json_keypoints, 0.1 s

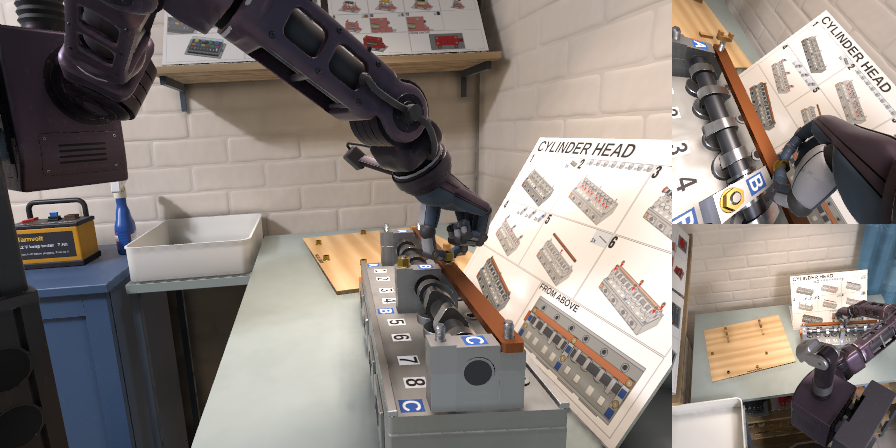R 262 -574 132, 0 0 -100, 94 -34 0, 3, tips 15 27 90, 16 49 92, 6 38 58, -8 34 53, -18 33 47. Base. Camera -214 -808 294, 74 64 -21, 65 -76 -5
{"arm": {"points": [262.4, -574.0, 252.2, 251.1, -569.7, 132.2, 273.0, -577.5, 132.1], "thumb": [14.7, 27.3, 90.4], "index": [16.1, 48.7, 92.4], "middle": [5.6, 37.6, 58.1], "ring": [-8.0, 34.3, 52.6], "little": [-18.2, 33.1, 47.3]}, "base": [0.0, 0.0, 0.000]}

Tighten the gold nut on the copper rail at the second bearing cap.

{"arm": {"points": [262.3, -573.7, 252.3, 249.3, -568.9, 132.3, 274.4, -577.9, 132.2], "thumb": [15.7, 24.7, 89.4], "index": [14.6, 52.8, 91.4], "middle": [5.6, 37.6, 57.3], "ring": [-8.1, 34.3, 51.9], "little": [-18.0, 33.1, 46.9]}}
